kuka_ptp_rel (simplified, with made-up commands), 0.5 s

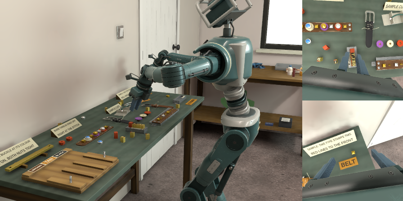R joints 55 48 -41 66 -126 65 14, 650 -443 104, 55 -4 -83, -11 -99 -2, 110. L joints 90 82 -101 133 -114 63 43, 398 290 125, 42 -11 -90, -25 -97 0, 23. Torso joints 403. Base. Camera -356 1813 632, 39 -88 -27, -92 -40 0

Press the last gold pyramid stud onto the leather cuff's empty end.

R: PTP_REL {A1 -2.48, A2 -1.28, A3 -0.64, A4 -2.66, A5 -0.42, A6 -4.29, A7 -0.63}
R: GRIP(52.3)
